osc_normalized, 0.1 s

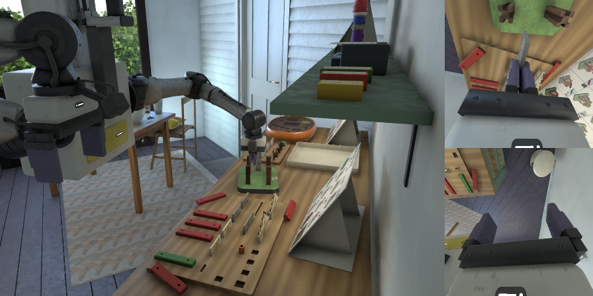R 312 -413 501, 0 0 -100, 0 -100 0, 94. L 420 482 159, 0 -1 -100, 100 4 0, 5. Base. Camera 664 -821 690, -26 91 -34, 96 27 -2

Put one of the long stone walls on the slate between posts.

[0.000, 0.000, 0.000, 0.000, 0.000, 0.000, -1.00, -0.046, 0.139, 0.024, -0.002, -0.008, 0.036, 0.99, 0.000, 0.000, 0.000]
